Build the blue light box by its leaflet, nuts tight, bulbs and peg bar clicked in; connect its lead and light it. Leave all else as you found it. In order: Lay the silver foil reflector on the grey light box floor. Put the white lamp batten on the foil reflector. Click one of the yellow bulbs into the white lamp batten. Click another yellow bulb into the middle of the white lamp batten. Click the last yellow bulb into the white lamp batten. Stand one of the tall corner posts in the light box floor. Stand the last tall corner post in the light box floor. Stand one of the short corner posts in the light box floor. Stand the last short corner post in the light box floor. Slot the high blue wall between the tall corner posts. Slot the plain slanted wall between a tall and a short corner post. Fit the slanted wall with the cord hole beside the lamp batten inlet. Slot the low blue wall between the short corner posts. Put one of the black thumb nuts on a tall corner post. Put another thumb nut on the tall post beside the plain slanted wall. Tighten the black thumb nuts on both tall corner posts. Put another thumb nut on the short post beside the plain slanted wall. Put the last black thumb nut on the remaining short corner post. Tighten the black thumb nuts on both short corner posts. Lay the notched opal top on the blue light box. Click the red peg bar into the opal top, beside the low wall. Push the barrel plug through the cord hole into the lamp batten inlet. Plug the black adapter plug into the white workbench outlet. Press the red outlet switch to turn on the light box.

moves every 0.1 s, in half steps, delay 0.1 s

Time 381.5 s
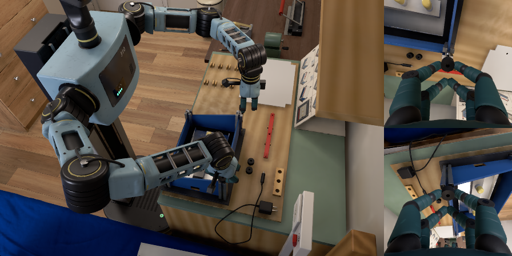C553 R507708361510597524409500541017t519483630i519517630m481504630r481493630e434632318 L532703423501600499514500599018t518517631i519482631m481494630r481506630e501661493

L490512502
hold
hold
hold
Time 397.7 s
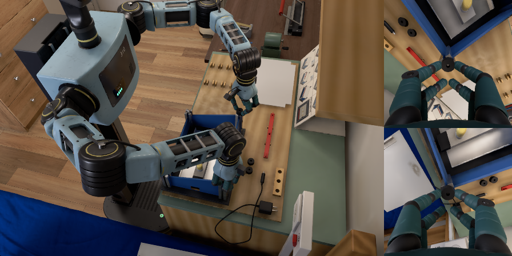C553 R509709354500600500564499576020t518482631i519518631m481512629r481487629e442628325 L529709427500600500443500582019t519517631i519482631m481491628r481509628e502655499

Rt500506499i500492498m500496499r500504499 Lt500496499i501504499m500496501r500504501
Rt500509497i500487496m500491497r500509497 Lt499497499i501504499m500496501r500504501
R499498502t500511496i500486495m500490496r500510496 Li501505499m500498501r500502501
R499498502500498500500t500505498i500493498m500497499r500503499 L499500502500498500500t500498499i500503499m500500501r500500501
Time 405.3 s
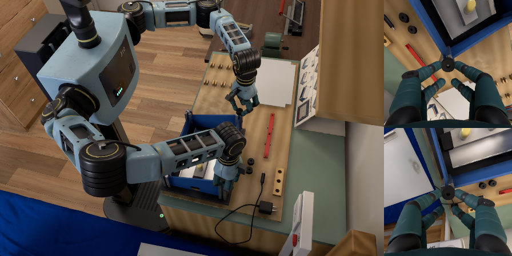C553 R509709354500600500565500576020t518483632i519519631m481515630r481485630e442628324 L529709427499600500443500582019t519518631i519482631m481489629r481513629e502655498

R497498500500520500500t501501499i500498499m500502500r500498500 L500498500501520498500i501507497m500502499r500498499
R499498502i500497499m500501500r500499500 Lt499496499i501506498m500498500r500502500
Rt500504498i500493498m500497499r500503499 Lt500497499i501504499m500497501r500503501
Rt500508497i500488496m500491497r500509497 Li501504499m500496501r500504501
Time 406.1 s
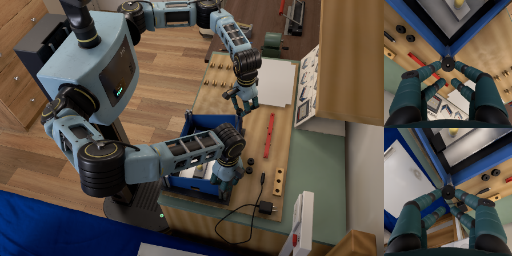C553 R509709354500600500570500571021t519482631i519519631m481513629r481486629e442628324 L530709426500600501450499586021t518518631i519481631m481488629r481513629e502654498

R504500511500444500500t500495500i500505500 L492498509498444499500t500506500i500494500m500491501r500507501
R506500515500410500500t500496500i500503500m500505501r500496501 L488498511500410500500t500504500i500496500m500490502r500508502
R506500518498382499500m500504501r500497501 L483498512499382502500r500507502
R504498521498366499500r500497501e514508509 L478500511499366502500m500495501r500505501
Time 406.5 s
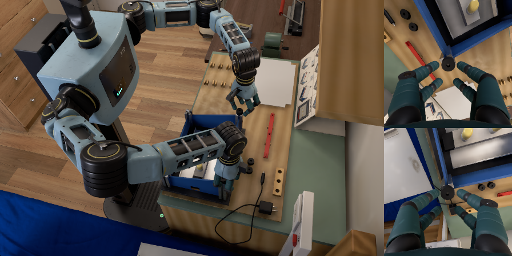C553 R510709355500600500541500591031t519477631i519524631m481521630r481479630e443629325 L529709428500600500423500563032t518524631i519476631m481480630r481519630e502655499

R499498523500362500500 L477500509500362500500
R495498525500360500500 L475500505500360500500m500498500r500502500
R489500522500360500500m500501500 L477498499500360500500
R486500520500360500500 L477498494500360500500
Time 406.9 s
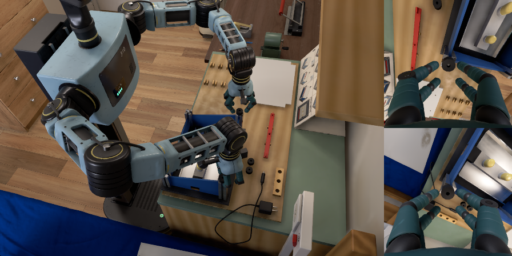C553 R510709359500600500464500593031t519476631i519524631m481523631r481477631e444631325 L525709429500600500401500490032t518524631i519476631m481477631r481523631e501656502

R482500516500360500500 L479500491500358500500
R479500514500360500500 L480500486500358500500
R477498509500360500500e494506492 L483500483500360500500
R477498507500360500500e491502492 L488498480500360500500
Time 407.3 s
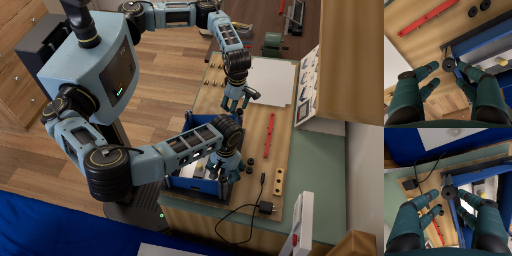C553 R507709361500600500408500539031t519476631i519524631m481524631r481477631e444633324 L522709427500600500439500421032t518524631i519476631m481476631r481524631e501657501

R476498501500360500500 L494498479500360500500e503502477
R477500497500360500500 L496500479500358500500
R478498492500360500500 L501498480500360500500
R479500488500360500500 L505500481500360500500
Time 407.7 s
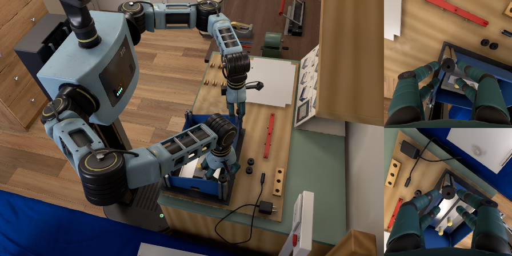C553 R504709361500600500408500461031t519476631i519524631m481524631r481477631e442633322 L521709424500600500515500401032t518524631i519476631m481476631r481524631e501658498

R483498486500360500500 L510498482500360500500
R485500483500360500500 L513500484500360500500
R490498481500360500500e488508490 L516498487500360500500
R494498479499360502500e491506492 L518500491500358500500
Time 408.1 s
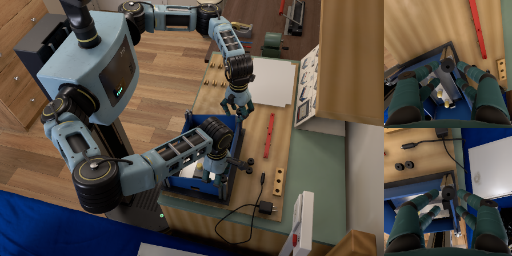C553 R501709359500600500464500407031t519476631i519524631m481524631r481477631e438636319 L523709420499600500581500442032t518524631i519476631m481476631r481524631e502659494

R499498479499360502500e494506495 L520498498501358498500
R504500480500360500500e495506496 L520500501501360498500
R508500481500360500500 L521498506500360500500
R511500483500360500500 L518500510498360499500
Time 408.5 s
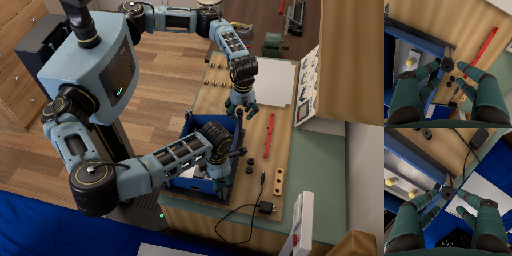C553 R501709355500600500542500409031t519476631i519524631m481524631r481477631e437637318 L527709420500600500598500519032t518524631i519476631m481476631r481524631e502660492

R514498486500360500500 L516500515500360500500
R518498491500360500500 L513500519500360500500
R519498495500360500500 L511498522500360500500
R521498499500360500500e521506512 L508498522500360500500
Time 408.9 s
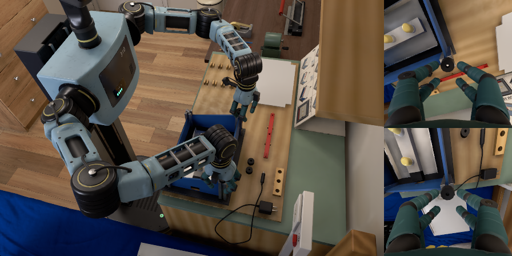C553 R505709353500600500597500477031t519476631i519524631m481524631r481477631e438639318 L530709422500600500546500589032t518524631i519476631m481476631r481524631e501662493

R517498501500384500500e517500511 L503498518500384500500
R509498502500426500500 L500500513500426500500
hold
hold
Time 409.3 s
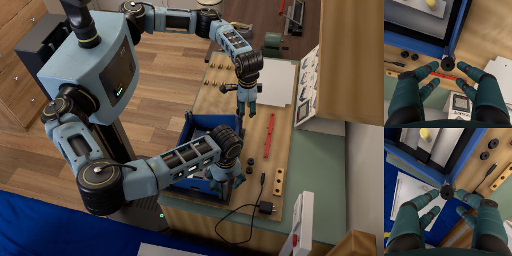C553 R507709353500600500596500527031t519476631i519524631m481524631r481477631e439639319 L530709424500600500498500600032t518524631i519476631m481476631r481524631e501663494

hold
hold
R497500500498502499500t500506500i500495500m500495500r500505500 L497498500500502500500t500495500i500506500m500504500r500495500
R497500500498506499500 L497498500500506500500
R494500501498520499500t500506500i500495500 L497498497500520500500t500495500i500506500m500504500
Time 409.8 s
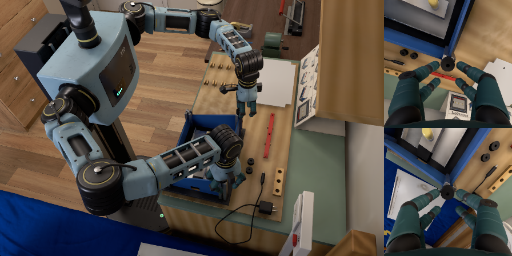C553 R507709353500600500596500529026t519479632i519522631m481522631r481479631e439639319 L530709424500600500496500600027t518521631i519478631m481478631r481522631e501664495

R492500501500540500500t500502499i500498499m500499499r500501499 L497498495500540500500t500499500i500502500m500501500r500499500
R486500501500574500500t500505498i500493498m500494498r500506498 L495498491500574500500t500496498i500507497m500506498r500494498
R480500502500606500500t500509496i500487495m500488496r500512496 L493500487500606500500t500491497i500514495m500513496r500487496
R478498505500628500500t500511496i500484494m500485495r500515495 L488500483500628500500t500488495i500519492m500518493r500482493
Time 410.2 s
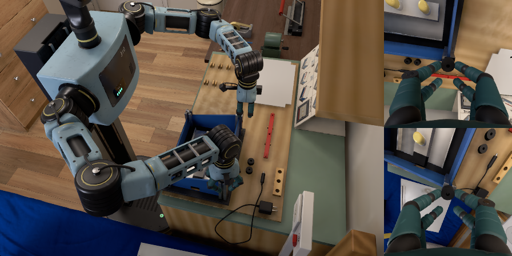C553 R505709352500600500600500502019t519482631i519518631m481517630r481484630e439639319 L530709423500600500523500597020t518518630i519482631m481483630r481517630e501663494

R477498509500636500500t500512495i500483493m500487495r500513495e491494495 L485498483498638499500t500489496
R479498514500640500500t500511496m500493497r500507497e496490499 L481498485498640499500t500488496i500520492m500508497
R483498517501640498500t500510497i500486495m500498499r500502499e499488502 L479498491498640499500t500490497i500517494m500504499r500496499
R486498520501640498500t500508497i500487495m500499500r500501500 L477498494500640500500i500516495m500502500r500498500
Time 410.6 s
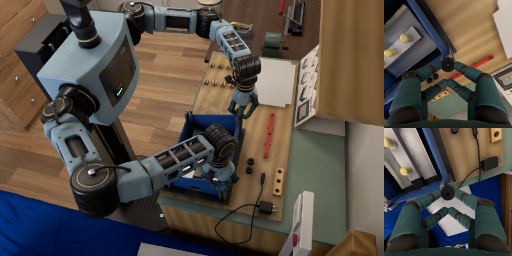C553 R502709354500600500573500432018t518483630i519517630m481507626r481494626e437638318 L528709420500600500585500553018t518517630i519483631m481494626r481506626e501661492

R489498522500640500500i500489496m500501500r500499500 L476498498500640500500t500491497i500514495m500501500r500499500
R494498523500640500500t500507497i500490496m500501500r500499500 L476498504500640500500t500493498i500511496m500499501r500501501
R498498524500640500500t500507498m500502501r500499501 L477500507500640500500t500495498i500509497m500496501r500503501
R504498524498640499500i500489496m500501500r500500499e517488514 L478500511500640500500t500496499i500507498m500495502r500505502
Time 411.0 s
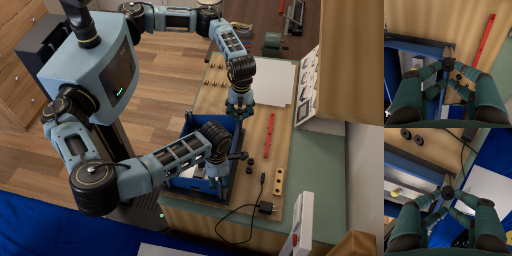C553 R501709357500600500492500400018t518483630i519517630m481508627r481492627e437637318 L524709420500600500594500467019t518517631i519483631m481492628r481508628e502660493

R508498522498642499500t500509497i500486495m500497499r500503499e519486515 L480500515500640500500t500497500i500505499m500494502r500506502
R512498520500642500500e520488516 L484498520500640500500t500496499i500506498m500497501r500504501
R515498517501640498500t501511497i500485495m500496499r500504499e520492516 L488500521500640500500r500501500
R517498514500640500500t501510497r500502499e520494516 L492500522500642500500t500496499i500506498m500499500r500501500
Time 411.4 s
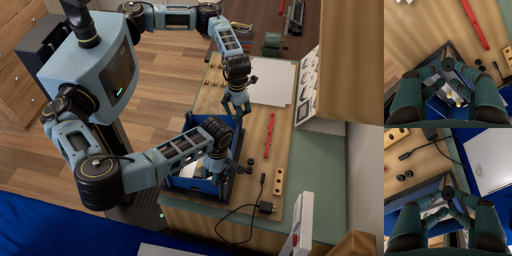C553 R502709360500600500429500430018t518483630i519517630m481507627r481493627e439635320 L521709422500600500550500414019t519518631i519482631m481487629r481512629e502659495

R518498510498640499500i500486496m500498500r500501500e520494516 L495500525500642500500
R519498505498640499500t500507498i500489497m500501501r500499501e519490518 L501500524500640500500t500495499i500507498m500501500r500499500
R521498499498640499500t500505498i500492497m500504501r500496501 L504500524500640500500i500508498
R519498495500640500500t500504499i500494498m500505502r500495502 L509500520500640500500
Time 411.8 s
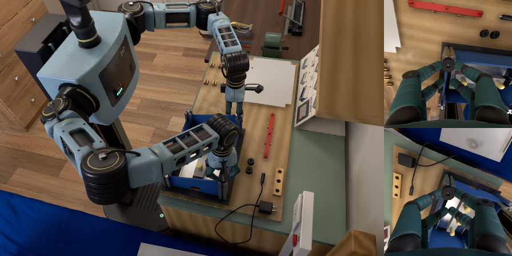C553 R506709362500600500400500502018t519483631i519518631m481508628r481493627e442634323 L521709425500600500472500404019t519518631i519483631m481487629r481512629e501658499

R518498491501640498500t500503499i500495498m500506502r500494502 L513500519500640500500i500507498
R516498487500640497500i500495499 L516500515500640500500t500496499i500505498m500498500r500502500
R513500484498640499500m500503501r500497501 L518500512500640500500t500497499i500504499m500497501r500503501
R510500482500640500500t500505499i499493498m500499500r500501500e508490509 L519500508501642498500i500503499m500497501r500503501
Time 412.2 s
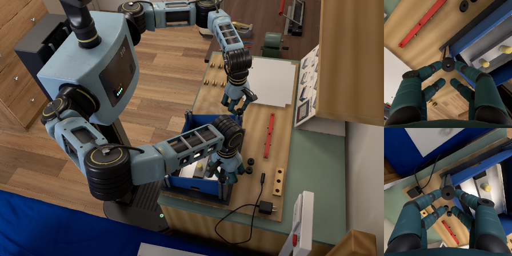C553 R509709360500600500432500573019t518483631i519518631m481513630r481487629e444633324 L523709428500600500412500453019t519518631i519482631m481487629r481512629e501657502

R505500481500640500500t500506498i499491497m500497499r500503499e502484507 L520500504501642498500t500498499m500497501r500503501
R501498480500640500500 L520498498501640498500t500497499i500504498m500499500r500501500
R496498479498642499500i499492497m500499499r500501499 L521500494500640500500t500496499i500506498m500502499r500498499
R494498479498642499500t500505499i499494498m500501500r500499500 L519500490500640500500t500493498i500510497m500506498r500494498
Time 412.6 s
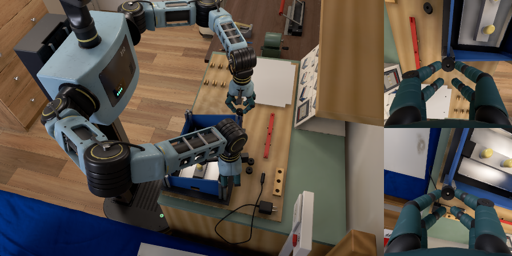C553 R510709357500600500506500600019t518483631i519518631m481511629r481489629e444631325 L527709429500600500405500531020t519518631i519482631m481485630r481515630e501655501

R490498481498634499500t500504499i499494498r500498501 L514500489500634500500t500491497i501513496m500508497r500492497
R490498487500596500500i499494498r500499501 L508498491500596500500m500507497
Ri499494498 L504498495500554500500t500493498i501511496m500503499r500497499
Lt499495499i501509497m500498501r500502501
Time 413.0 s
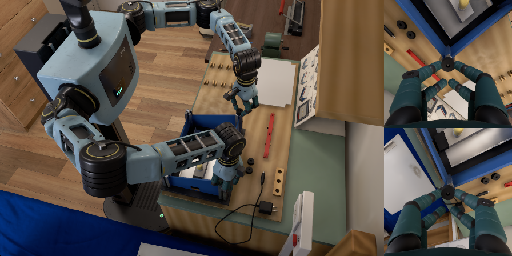C553 R509709354500600500568500574019t518482631i519518631m481512629r481488629e443629325 L529709427500600500446500584018t519517631i519483631m481492627r481508627e502655498

Lt499496499i501507498m500495502r500504502
Ri499494498m500501500r500499500 Lt500497499i501506498m500494502r500505502
Ri499494498 Li501505499m500495502r500505502
Rt500502499i500497499 L499500502500498500500t500499499i500503499m500499500r500501500
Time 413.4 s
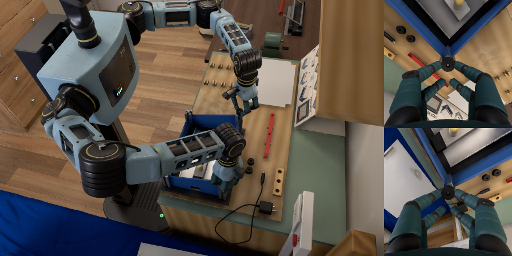C553 R509709354500600500571501571019t518483631i519518631m481513629r481487629e442629324 L530709426500600500450500587019t519517631i519482631m481487629r481511629e502655498

R499498502500498500500t500499500i500499500m500499500r500501500 L499500502500496500500t499500500i500501500m500503499r500497499
R500498503500488500500t500498500i500502500m500502500r500498500 L497500503500486500500t500502500i500498500m500501499r500499499
R502498504500472500500t500496500i500504500m500504500r500496500 L495498506498472499500t500504500i500496499m500498499r500502499
R504500508500444500500t500494500i500506500m500507501r500492501 L491498508498444499500t500506500i500493500m500492501r500509501
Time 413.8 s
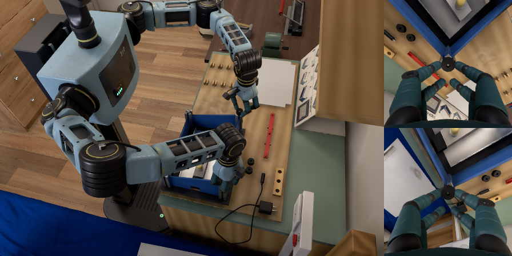C553 R509709354500600500566501575024t518480631i519520631m481514629r481486629e443629325 L530709427500600500444500583024t519520631i519480631m481487629r481512629e502655498

R506500515500410500500t500496500i500504500m500508501r500492501 L486498511500410500500i500495500m500491502r500510502
R504498521500382500500m500507501r500493501 L483500512500382500500t500502500i500498500m500492502r500509502
R501498524500366500500m500505501e511510506 L478500511500366500500
R498498524501362498500m500503501e509508505 L478500508500360500500m500496501r500504501
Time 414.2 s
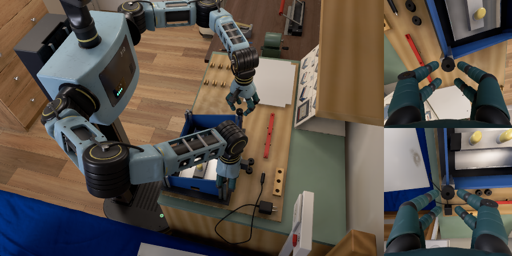C553 R510709356500600500523500597031t518476631i519524631m481522630r481478630e444630325 L528709428500600500412500547032t518524631i519476631m481479630r481521630e501655500

R494498523501360498500 L476500504500360500500
R489498522500360500500 L476500498500360500500
R486500520500360500500 L477498494500360500500
R482500516500360500500 L478498489500360500500
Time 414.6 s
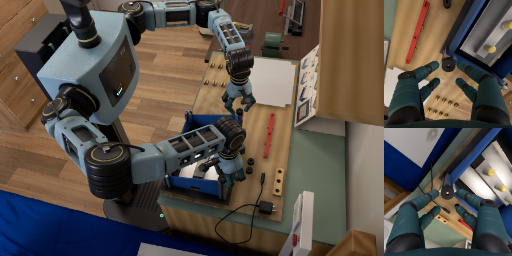C553 R509709360500600500446500584032t518476631i519524631m481524631r481477631e444632325 L524709429500600500405500470032t519524631i519476631m481476631r481524631e501656502

R480500512500360500500 L480500486500360500500
R477498509500360500500e494508492 L484500485500360500500
R475498505500360500500e489502491 L490498481498358499500
R476498501500360500500 L494498479498358499500e502502481
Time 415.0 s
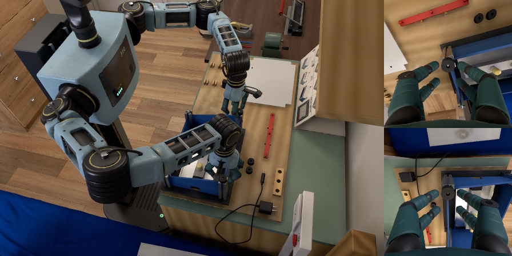C553 R506709362500600500402500520032t518476631i519524631m481524631r481477631e443634323 L521709426500600500456500410032t519524631i519476631m481476631r481524631e501658500

R477498497500360500500 L496498479498358499500
R478500492500360500500 L499500479500360500500
R480500489500360500500 L505500481500360500500
R483500486500360500500 L510500482500360500500
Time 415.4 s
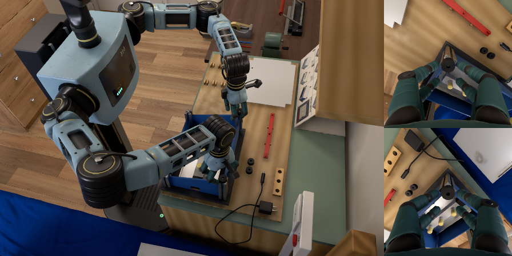C553 R503709361500600500418500443032t518476631i519524631m481524631r481477631e441634321 L521709423500600500535500406032t519524631i519476631m481476631r481524631e501658497

R487498481500360500500 L513500484498360499500
R490498481500360500500e489508491 L516498487498360499500
R494500479500360500500e491508492 L519498492498360499500
R499500479498360499500e494506495 L520498498500360500500
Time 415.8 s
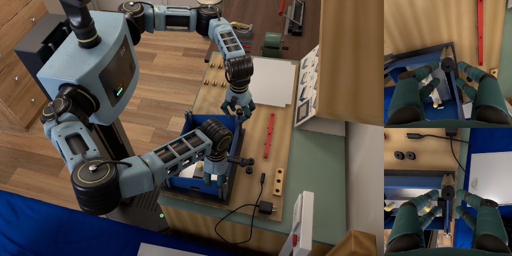C553 R501709358500600500484500401032t518476631i519524631m481524631r481477631e438637319 L524709420500600500592500460032t519524631i519476631m481476631r481524631e502660493

R504500480498360499500e494506495 L520500501500360500500
R508498481500360500500 L519500505498360499500
R511498483500360500500 L518500510498360499500
R516498487500360500500 L516498515498358499500
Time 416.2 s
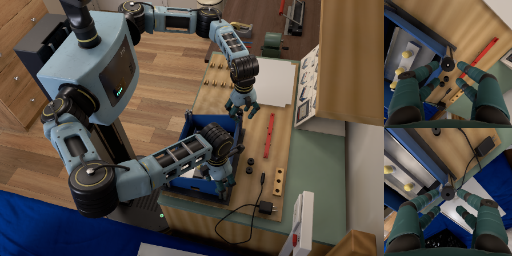C553 R502709354500600500560500420032t518476631i519524631m481524631r481477631e436637318 L527709420500600500592500538032t519524631i519476631m481476631r481524631e501661492

R518498491498360499500 L515498520500358500500
R519498495498360499500e514502509 L511498522500360500500
R520498498498360499500 L507500523500360500500
R517498501499384502500 L503500518498384499500
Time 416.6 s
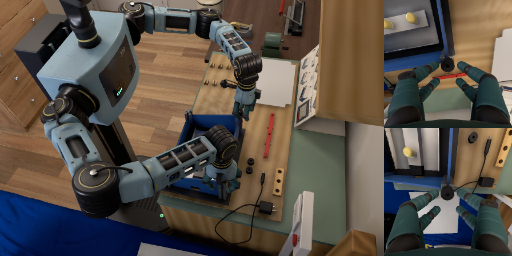C553 R505709353501600500599499487032t518476631i519524631m481524631r481477631e437639318 L530709422500600500536500593032t519524631i519476631m481476631r481524631e501662493

R509498502499426502500 L500498513498426499500
L499498507
hold
hold
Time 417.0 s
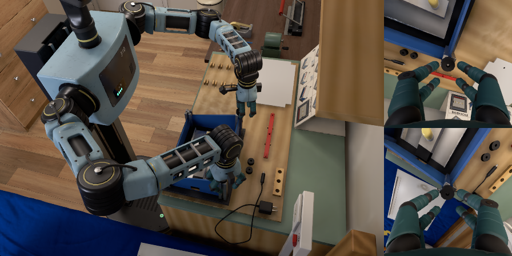C553 R507709353500600500596500529032t518476631i519524631m481524631r481477631e439639319 L530709424501600500495500600032t519524631i519476631m481476631r481524631e501664495

hold
Rt500505500i500495500m500496500r500504500 Lt500495500i500505500m500505500r500495500
hold
Rt500505500i500495500m500496500 Lt500495500i500505500m500505500r500495500
Rt500505500i500495500m500496500r500504500 Lt500495500i500505500m500505500r500495500
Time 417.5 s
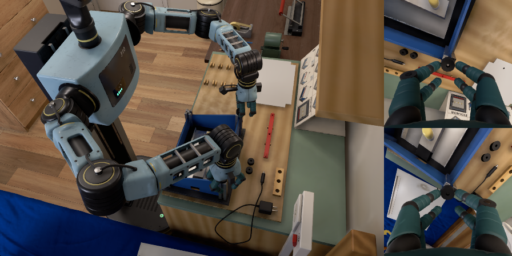C553 R507709353500600500596500529024t518480631i519520631m481521631r481480631e439639319 L530709424501600500495500600024t519520631i519480631m481480631r481520631e501664495

Rt501500500i500495500m500496500 Lt500495500i500501500m500505500r500495500
Ri500500499m500496501r500504501 Lt500501500m500505500r500495500
Ri500500499m500496500r500504500 Lm500505500r500495500
Rm500495500r500504500 Lm500505500r500495500
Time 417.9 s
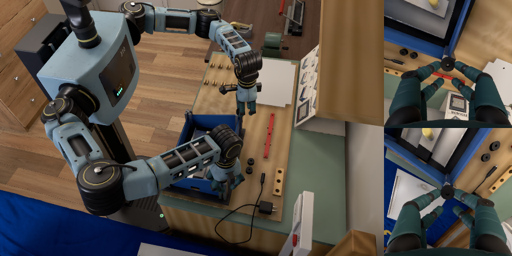C553 R507709353500600500596500529023t519480631i519519631m481516631r481484631e439639319 L530709424501600500495500600023t519519631i519480632m481485631r481514631e501664495

Rm500495500r500505500 Lm500505500r500495500
Rm500495500 Lm500505500r500495500
Ri500501500m500495500r500504500 Lm500505500r500495500
Rm500495500r500505500 Lm500505500r500495500
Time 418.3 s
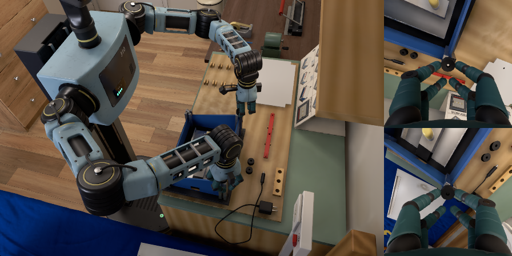C553 R507709353500600500596500529023t519480631i519519631m481511631r481488631e439639319 L530709424501600500495500600024t519520631i519480631m481491631r481509631e501664495

Rm500495500r500505500 Lt500495498i500508497m500506497r500494497
Rm500495500r500505500 Lt500486495i500521492m500518490r500482490
Rt499505499i500494499m500494498r500505498 Lt500479491i500532484m500528481r500472481
Rt499514495i500480493m500482490r500518490 Lt500478490i500534482m500529479r500471479
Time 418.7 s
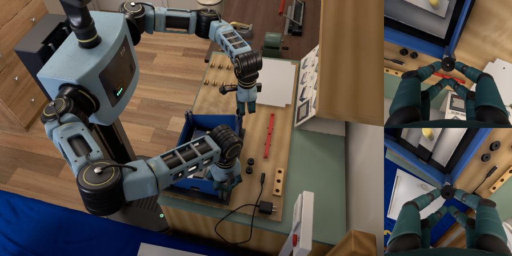C553 R507709353500600500596500529022t519481631i519519631m481506632r481493631e439639319 L530709424501600500495500600018t518517630i519483631m481495630r481505630e501664495

Rt500521491i500470486m500472481r500528482 Li500533481m500529479r500471479
Rt500520491i500471485r500527482
R497498503501506498500t500520491m500473481r500527482 L497498500500506500500
R492498501501542498500 L497498495502542501500
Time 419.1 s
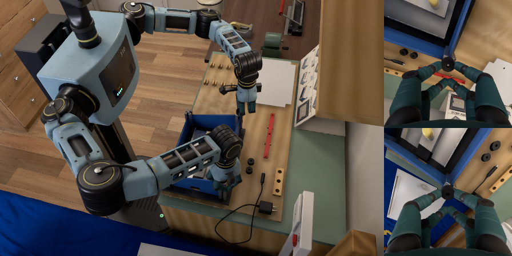C553 R507709353500600500596500529017t519483630i519517630m481504630r481495630e439639319 L530709424501600500495500600018t518517630i519483631m481495630r481505630e501664495

R484498500501584498500 L494498488500584503500
R480498502500616500500 L493498484500616503500
R478498505500630500500t500521490i500470484m500472480r500528480e491492495 L488498483499630502500
R478498511500634500500t500522489i500468482m500470478r500530478e494490498 L484498485500634500500
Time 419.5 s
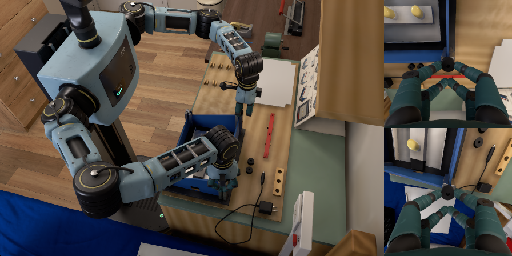C553 R505709352500600500599500484017t518483630i519517630m481504630r481494630e438639318 L530709422500600500540500592017t519517630i519483630m481495630r481505630e501663493

R480498512500634500500r500530479e496490499 L482498488500636500500
R482498516500634500500t501522490e497490500 L479498491500636500500
R485498519502634501500 L477498494500636500500
R491498521502636501500 L476498498500636500500
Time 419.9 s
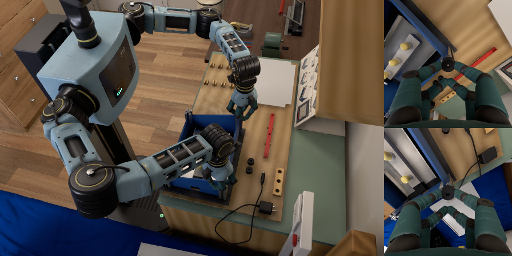C553 R502709354500600500560499420017t518484630i519517630m481504630r481495630e436638317 L527709420500600500592500538017t519517630i519483630m481495630r481505630e501661492

R494498523500636500500 L476498504500636500500
R497498523500634500500 L477498507499634502500
R502498523500634500500e514490511 L478498511499634502500
R505498522501634498500e517488514 L480498515499634502500
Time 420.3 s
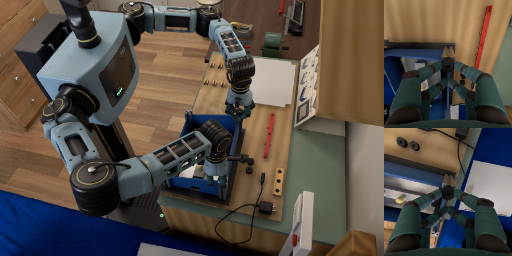C553 R501709358500600500487500401017t519484630i519517630m481504630r481495630e437637318 L524709420500600500593500462017t519517630i519483630m481495630r481505630e502660493

R509498520501636498500 L483498517500636500500
R513498519500636500500 L486498520500636500500
R516498515500634500500 L489498522500636500500
R517498511500634500500 L494498523500634500500
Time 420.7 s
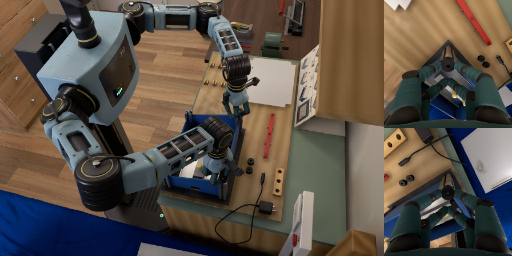C553 R502709361500600500421500438017t519484630i519517630m481504630r481495630e440635320 L521709422500600500540500408017t519517630i519483630m481495630r481505630e501659496

R518498507500630500500e516488515 L498498522500630500500
R515498504500604500500e514490514 L500498518500604500500
R512498502500576500500 L501498514500576500500
R507498501498554499500 L502498510500554500500
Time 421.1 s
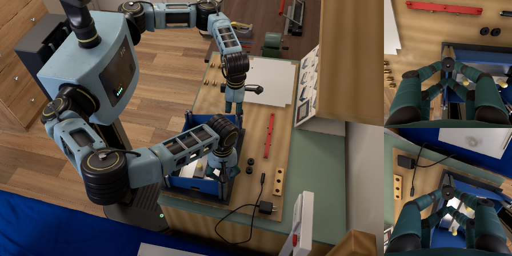C553 R506709362500600500400500506017t519484630i519517630m481504630r481495630e443634323 L521709426500600500468500405017t519517630i519483630m481495630r481505630e501658499

R504498501498544499500 L502498507500544500500
R504498501498540499500 L502498507500540500500
R503498500500538500500 L502498507500540500500
R504498498501540498500 L502498507500540500500
